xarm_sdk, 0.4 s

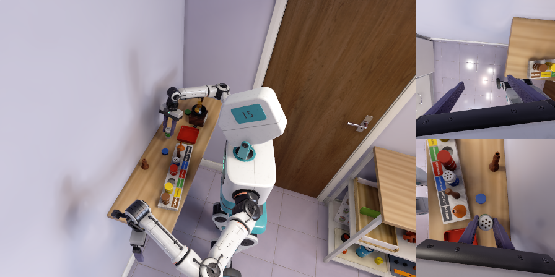R 468 -331 101, 10 21 -97, 91 -42 1, 41. L 441 369 235, 0 0 -100, 0 -100 0, 128. Base. Camera 258 752 1335, -2 -65 -76, -99 -7 9
right.set_servo_cartesian([467.9, -330.7, 100.8, 179.6, -13.5, 65.4])
right.set_gripper_position(271)
left.set_servo_cartesian([440.7, 369.4, 234.7, 180.0, 0.0, 0.1])
left.set_gripper_position(850)
base.move(0.0, 0.0, 0.0)

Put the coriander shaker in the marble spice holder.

right.set_servo_cartesian([446.4, -232.4, 125.2, 179.8, -13.6, 65.4])
right.set_gripper_position(219)
left.set_servo_cartesian([440.7, 369.7, 234.3, 179.9, 0.0, 0.1])
